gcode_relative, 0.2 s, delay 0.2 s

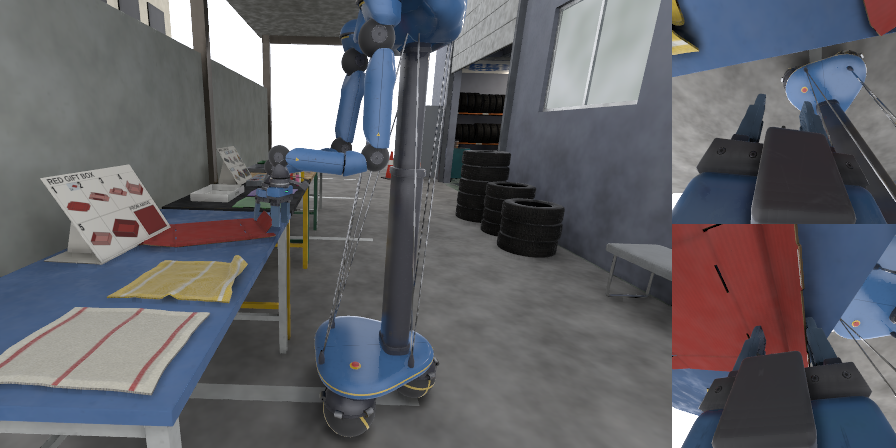R 469 -100 847, 20 5 -98, -93 -29 -21, 58. L 384 199 912, 0 1 -100, -47 -88 0, 50. Base. Camera 332 1422 1232, -11 -96 -26, -99 11 3

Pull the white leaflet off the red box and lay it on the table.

T1 G91 G1 X11.2 Y-0.2 Z-7.2 A-0.1 B0.2 C0.0 S58.0
